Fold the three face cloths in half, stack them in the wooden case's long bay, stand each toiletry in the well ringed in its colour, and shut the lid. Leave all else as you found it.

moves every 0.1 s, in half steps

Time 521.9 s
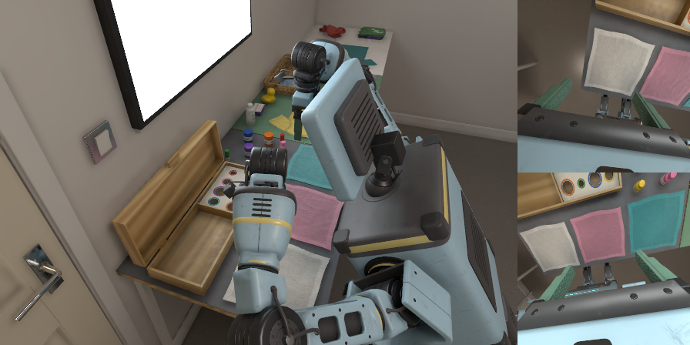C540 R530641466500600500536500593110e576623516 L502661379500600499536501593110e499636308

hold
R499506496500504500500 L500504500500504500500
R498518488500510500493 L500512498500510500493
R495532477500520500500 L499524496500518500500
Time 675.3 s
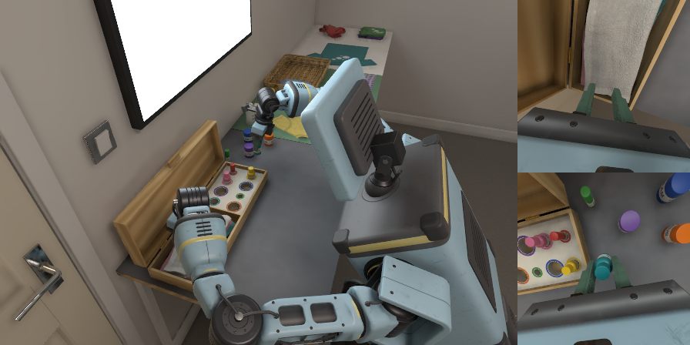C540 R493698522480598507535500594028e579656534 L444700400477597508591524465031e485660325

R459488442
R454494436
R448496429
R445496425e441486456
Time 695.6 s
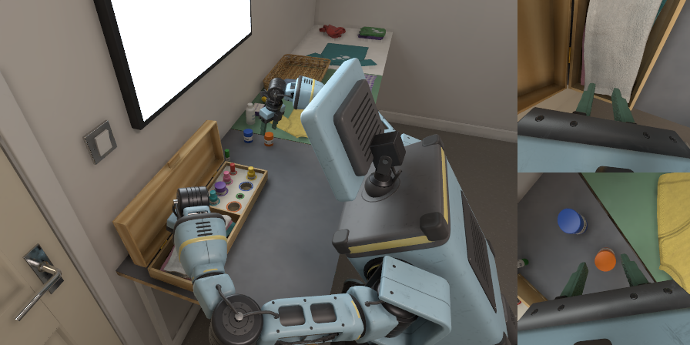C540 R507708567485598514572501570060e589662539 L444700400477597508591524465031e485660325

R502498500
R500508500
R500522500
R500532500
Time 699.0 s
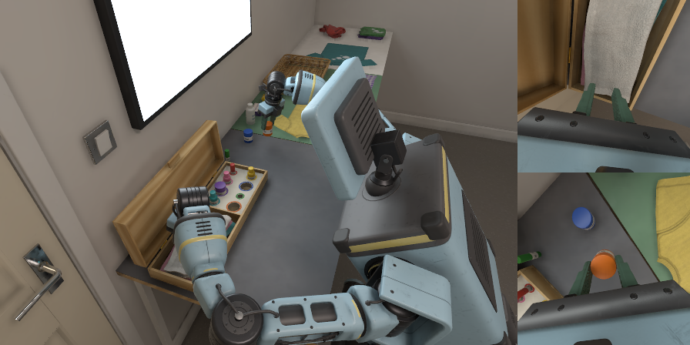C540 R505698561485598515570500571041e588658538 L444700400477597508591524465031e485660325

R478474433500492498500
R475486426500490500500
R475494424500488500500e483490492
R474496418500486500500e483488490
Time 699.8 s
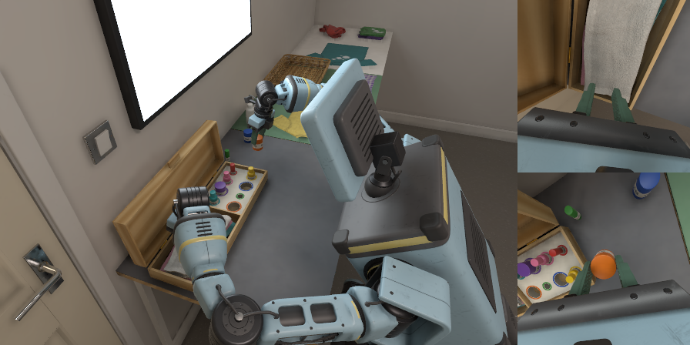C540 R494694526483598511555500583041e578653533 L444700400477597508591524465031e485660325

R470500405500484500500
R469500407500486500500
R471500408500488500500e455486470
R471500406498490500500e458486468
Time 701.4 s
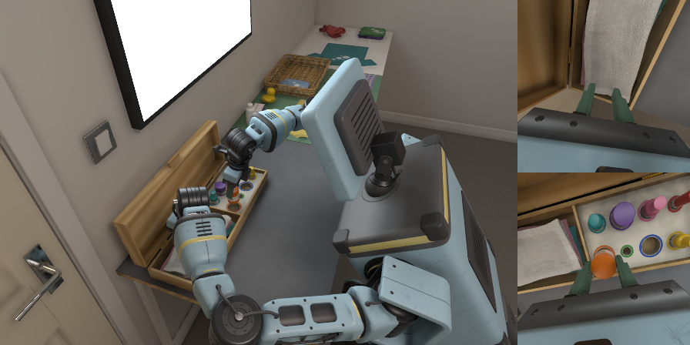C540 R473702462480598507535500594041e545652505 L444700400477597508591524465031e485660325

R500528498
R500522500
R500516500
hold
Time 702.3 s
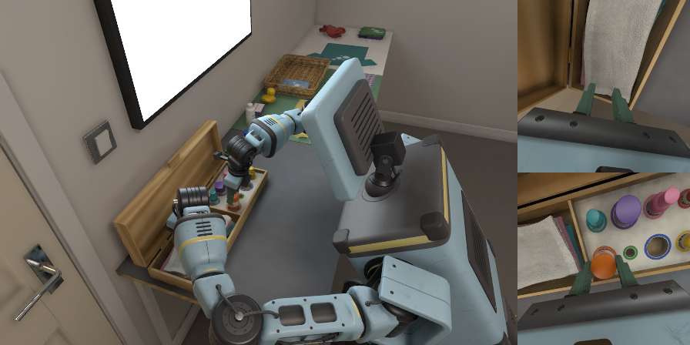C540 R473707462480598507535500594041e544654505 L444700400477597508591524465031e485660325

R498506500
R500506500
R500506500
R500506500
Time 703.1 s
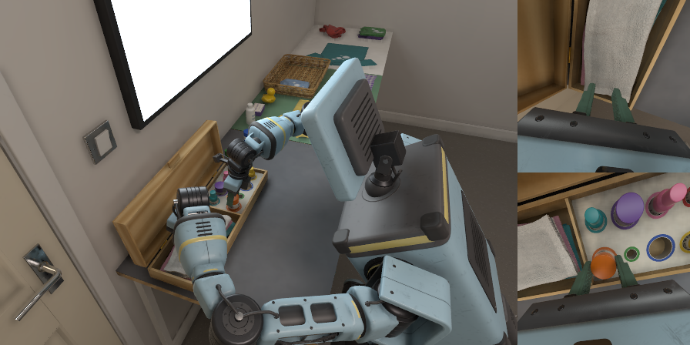C540 R472710462480598508535500594041e544656505 L444700400477597508591524465031e485660325

R500504500
hold
hold
hold
R500504500e500494498
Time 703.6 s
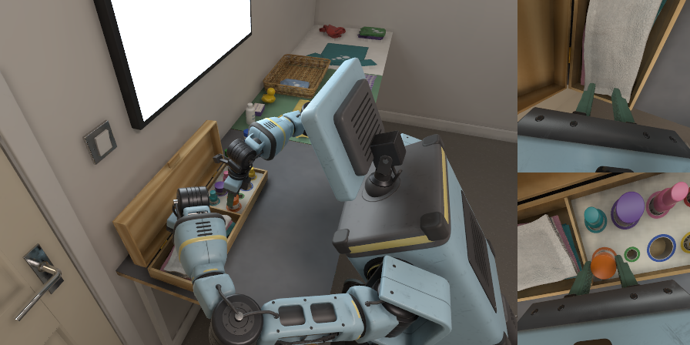C540 R472711462480598507535500594041e544656505 L444700400477597508591524465031e485660325

R500508500
R500510500
R500510500
R500510500
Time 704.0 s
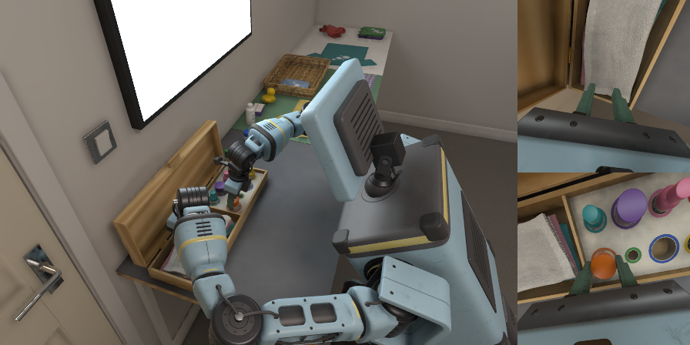C540 R472713462480598508535500594041e544656505 L444700400477597508591524465031e485660325

R500510500
R500508498
hold
hold
R500500500
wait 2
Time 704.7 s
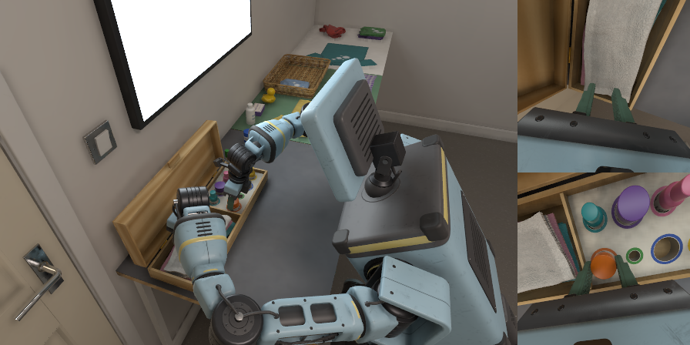C540 R472714462480598507535500594041e544657505 L444700400477597508591524465031e485660325

R500500500500500500510
R500500500500500500507
hold
hold
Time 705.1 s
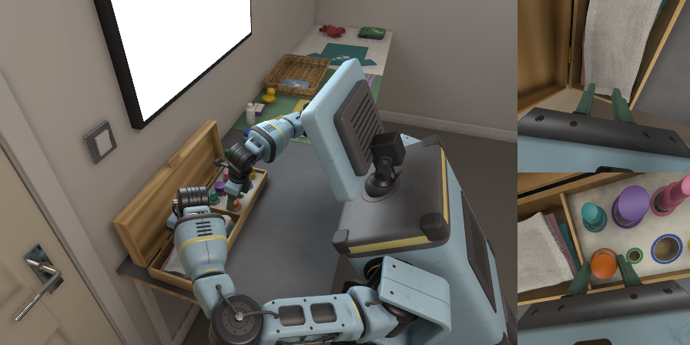C540 R472714462480598507535500594048e544657505 L444700400477597508591524465031e485660325

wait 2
R502490500
R502476500
R502464500
R502458500
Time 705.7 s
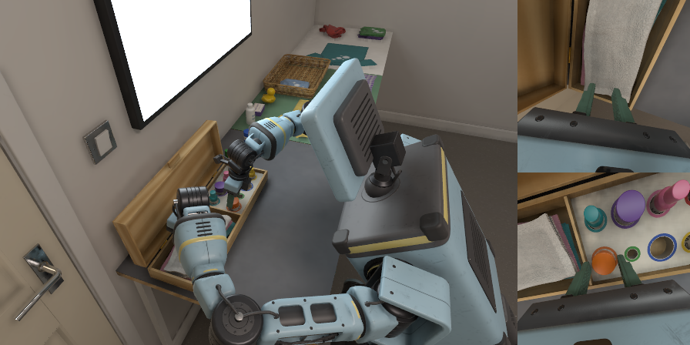C540 R473710461480598507535500594048e544655505 L444700400477597508591524465031e485660325

R501458504500502500500
R500462514
R503466539502504502500
R506470563502508502503
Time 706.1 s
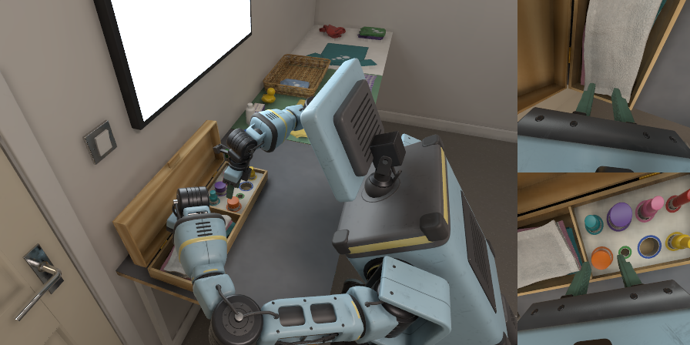C540 R473701465480598508537500593048e546651507 L444700400477597508591524465031e485660325

R506482577502510502500
R506494583503512504500
R507500588503512504500e535498539
R508500594503512504503
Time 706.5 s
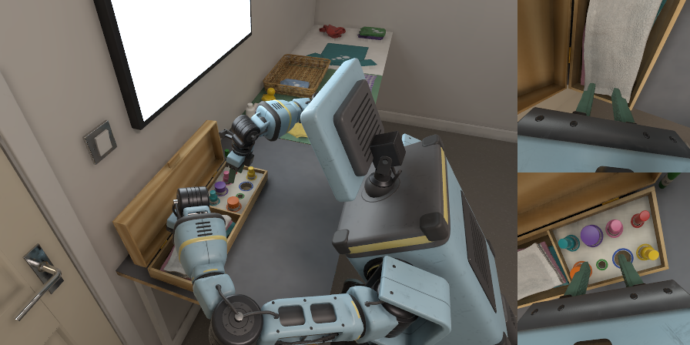C540 R475699483478597512544499590051e553651515 L444700400477597508591524465031e485660325

R510498600503514504500
R509502606503514504500
R508500610503514504500
R510500614505516507503
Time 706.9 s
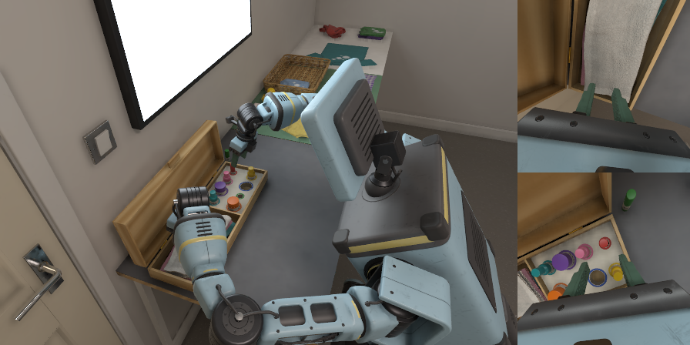C540 R477699506476596516553499585054e562653523 L444700400477597508591524465031e485660325

R510500614505516507500e535502527
R510500614503516504500
R508498612503514504500
R509502608505514507504
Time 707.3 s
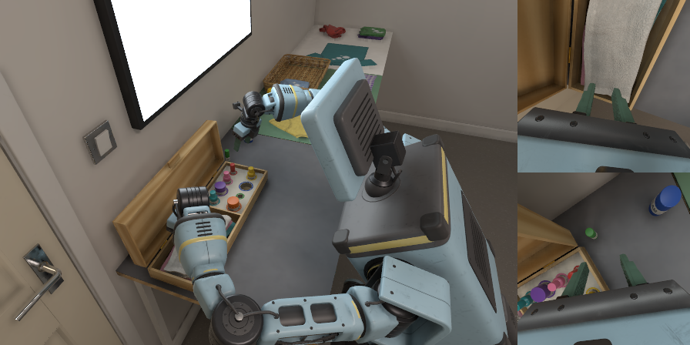C540 R479699527475594521562499579057e569654528 L444700400477597508591524465031e485660325

R509502604505514507500
R510500600503514504500
R509500592503512504500
R508502584503512504500
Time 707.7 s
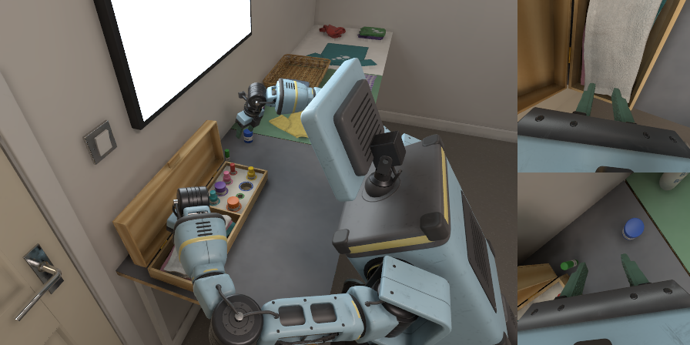C540 R481699550474593526570499572061e572657531 L444700400477597508591524465031e485660325

R507510575503510504500
R505516569504510502500
R504528563504508502500
R503536557501508504500
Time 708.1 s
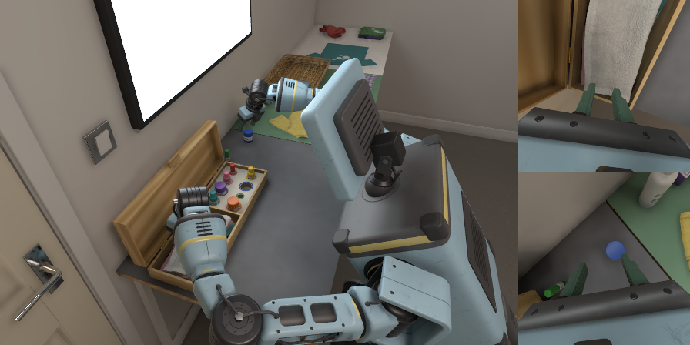C540 R482703567474591531575500566061e571660531 L444700400477597508591524465031e485660325

R504532545502506502500
R504522531502504502500
R500510514
hold
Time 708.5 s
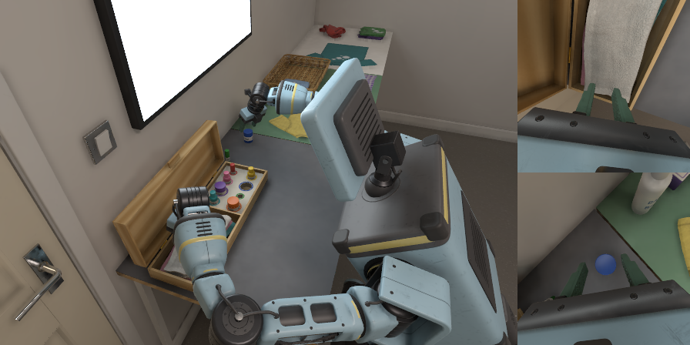C540 R483708574473591532577500564061e571663531 L444700400477597508591524465031e485660325

hold
R500500500
hold
R500504500
R500508498
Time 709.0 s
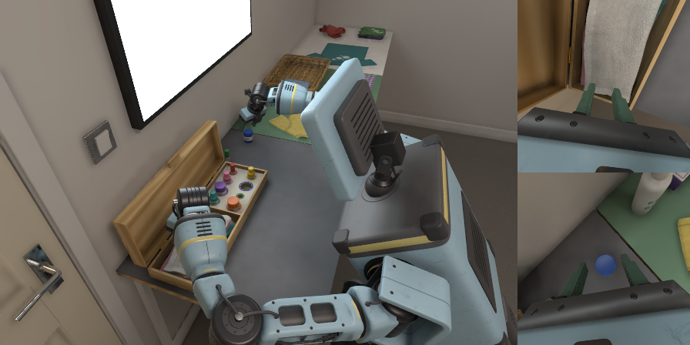C540 R483708575473591532577500564061e571663531 L444700400477597508591524465031e485660325

R500516498
R502522500
R502528500
R500530500
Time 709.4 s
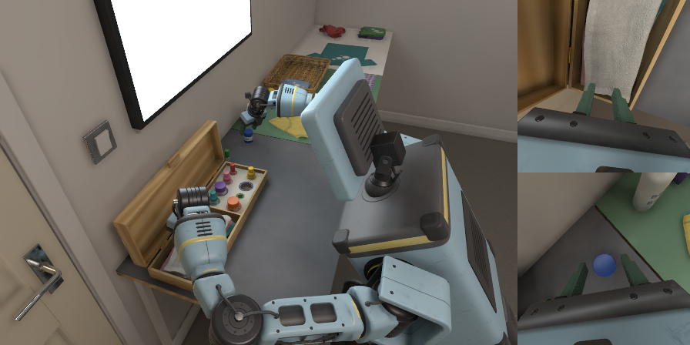C540 R483713574473591532577500563061e571665532 L444700400477597508591524465031e485660325

R498528500
R500522500e500500500
R500512500e498498500
hold
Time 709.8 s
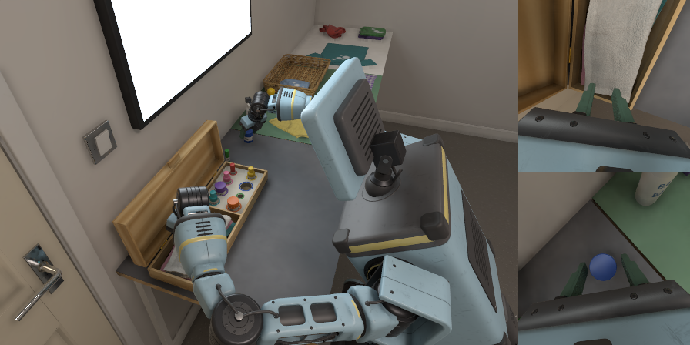C540 R483717575473591533577500564061e571666532 L444700400477597508591524465031e485660325

hold
hold
R500500500500500500496
hold
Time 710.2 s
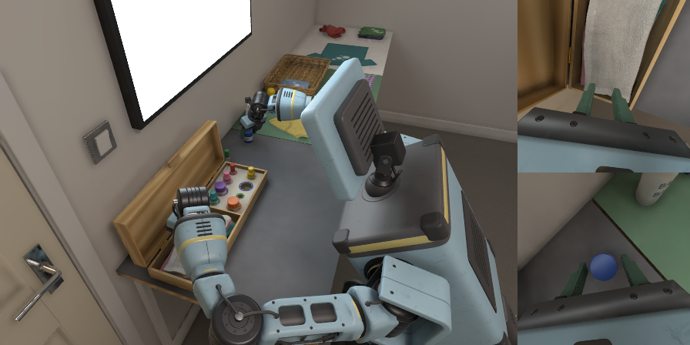C540 R483717574473591532577500564058e571666532 L444700400477597508591524465031e485660325

R500500500500500500496
hold
R500500500500500500496
hold
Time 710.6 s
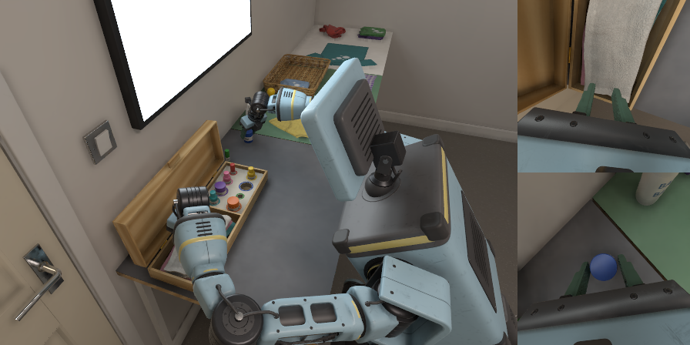C540 R483717574473591532577500564050e571666532 L444700400477597508591524465031e485660325

R500500500500500500496
hold
R500500500500500500496
hold
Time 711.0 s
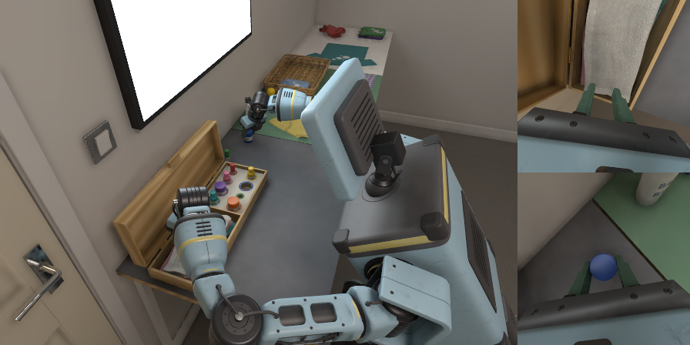C540 R483717575473591532577500564042e571666532 L444700400477597508591524465031e485660325

R500500500500500500496
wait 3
R500500498500500500496
hold
R500500500
hold
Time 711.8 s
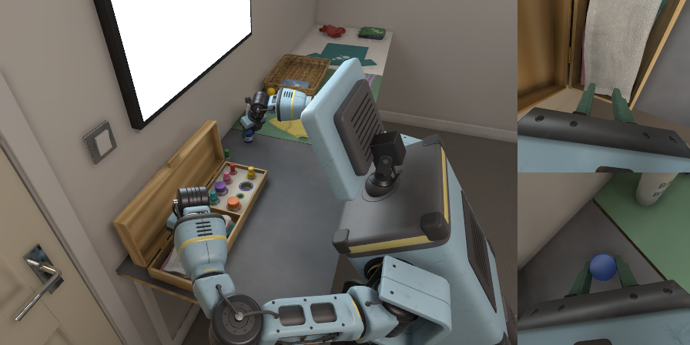C540 R483717574473591532577500564041e571666532 L444700400477597508591524465031e485660325

hold
R500490500
R500478500
R500462500
R500454500
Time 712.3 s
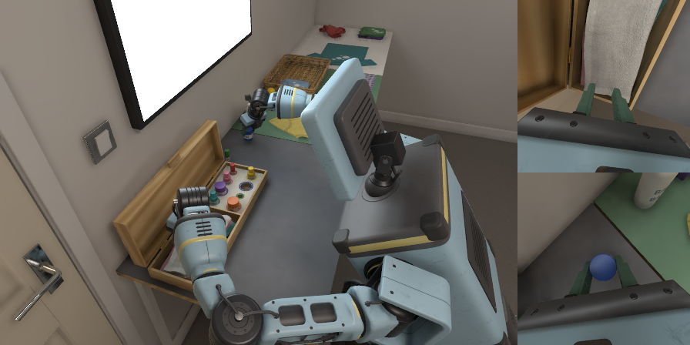C540 R483713574473591532577500564041e571664532 L444700400477597508591524465031e485660325

R500450498
R499450492
R501448476500498500500
R501448460500494500500
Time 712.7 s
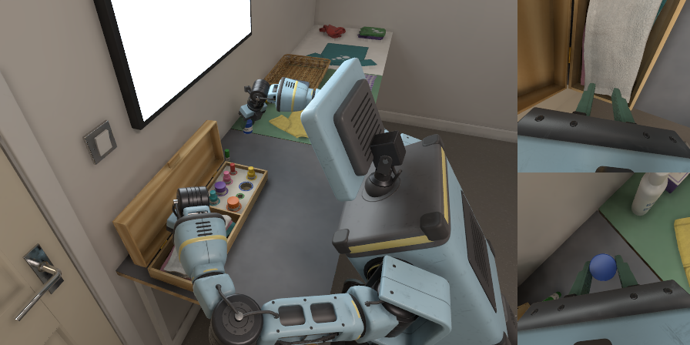C540 R483702572473591532577500564041e572659531 L444700400477597508591524465031e485660325

R501460446500490498500
R498474435500488498500
R499486427500486500500
R500494421500482500500
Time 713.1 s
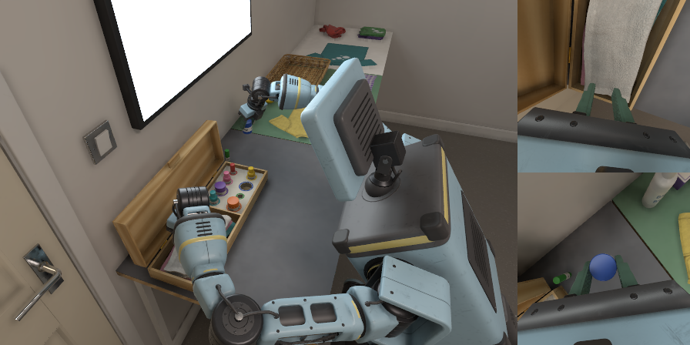C540 R483696559470591530571500570041e575656532 L444700400477597508591524465031e485660325

R499496413500478500500e518488504
R498496407498474500500
R500498403498474500500
R500498401500476500500
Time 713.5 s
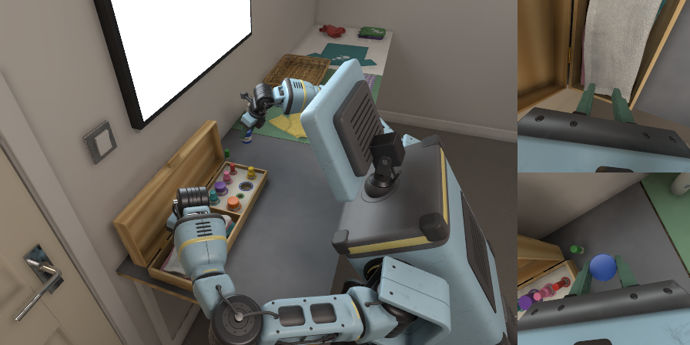C540 R483695539465591524557500582041e578654533 L444700400477597508591524465031e485660325

R500500403500480500500
R500500403498482500500
R501500399498484500500
R503502398500484500500
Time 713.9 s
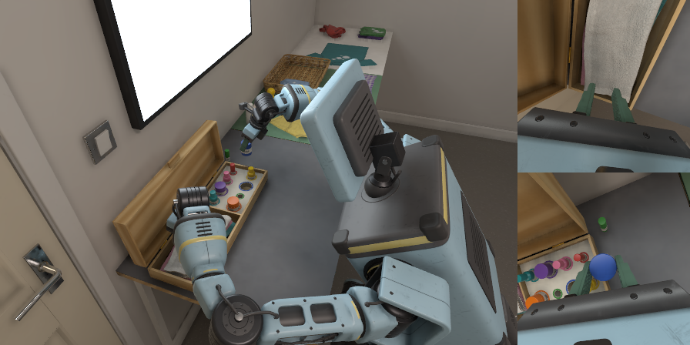C540 R483695518462591519545500589041e576654532 L444700400477597508591524465031e485660325

R503502398500486498500e474484483
R502502404500488498500e472482480
R498504417500490500500
R498510433498492500500
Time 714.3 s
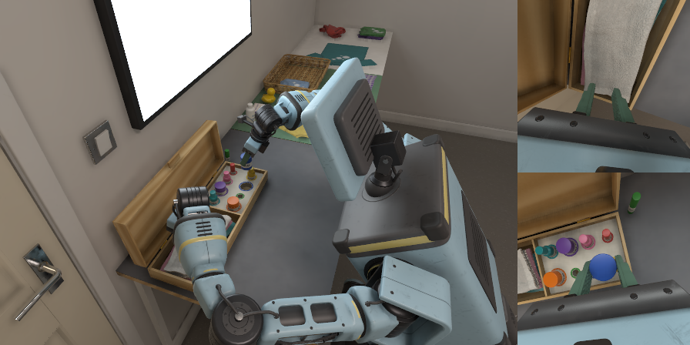C540 R483696499461591516538499593041e570651528 L444700400477597508591524465031e485660325

R496518453
R496530467
R496538481
R499540490
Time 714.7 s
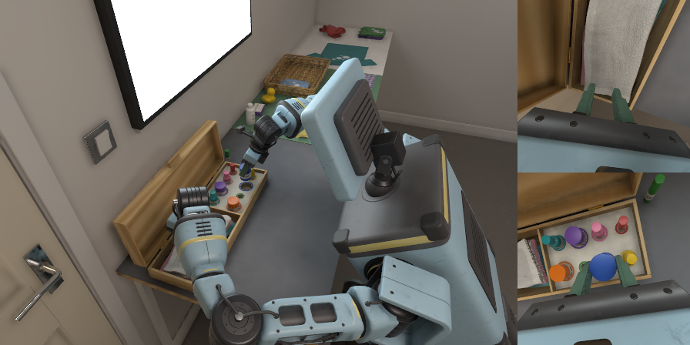C540 R482702489461591515535500594041e566653526 L444700400477597508591524465031e485660325

R500536496
R500528500
R500520502
R500512500
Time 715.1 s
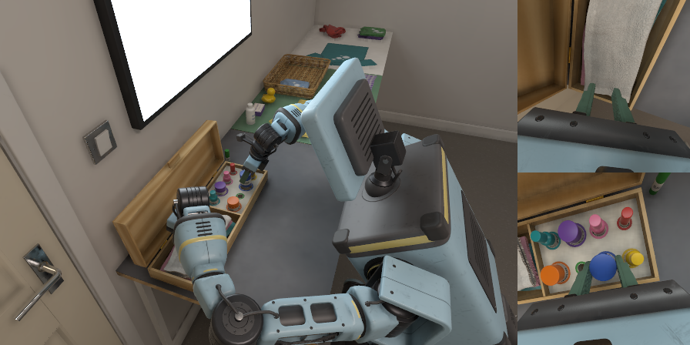C540 R482708489461591515535500594041e565656527 L444700400477597508591524465031e485660325

R500504500
hold
hold
R500502500
R498504500
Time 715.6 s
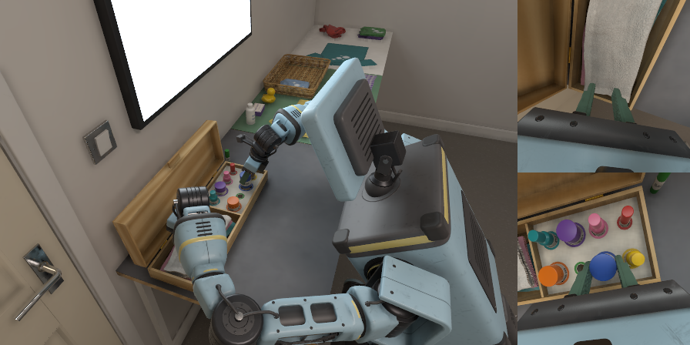C540 R482709489461591514535500594041e565656527 L444700400477597508591524465031e485660325

R498504500
R500506500
R500506500
R500506500
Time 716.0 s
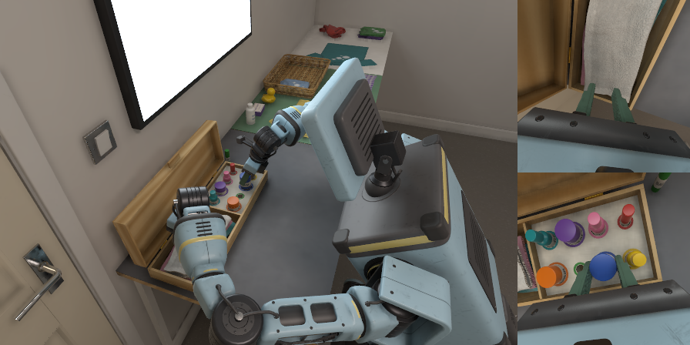C540 R482710489461591514535500594041e565657527 L444700400477597508591524465031e485660325

R500506500
R500506500
R500506500
R500506500
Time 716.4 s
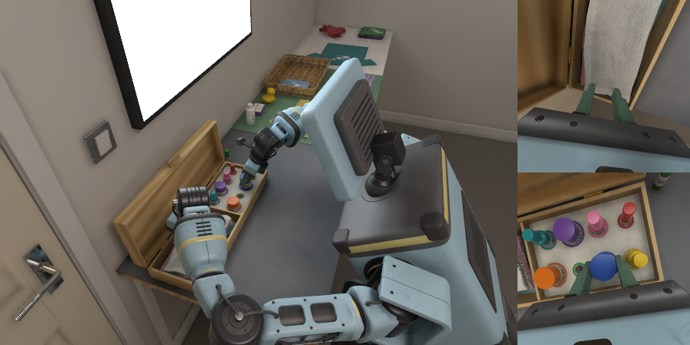C540 R482712489461591514535500594041e565657527 L444700400477597508591524465031e485660325

hold
hold
hold
R500504500
R500508500e502496500
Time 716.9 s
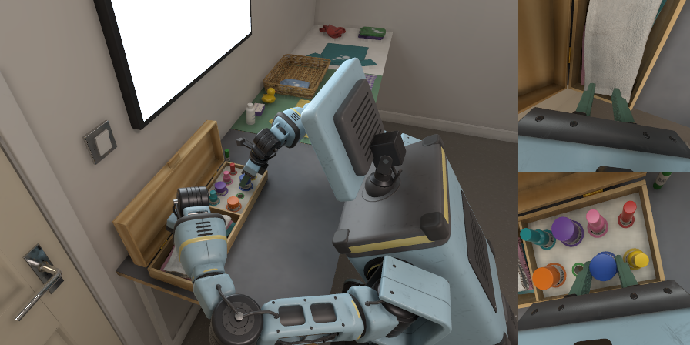C540 R482713489461591514535500594041e565658527 L444700400477597508591524465031e485660325

R500512500
R500510500
R500510500
R500510500
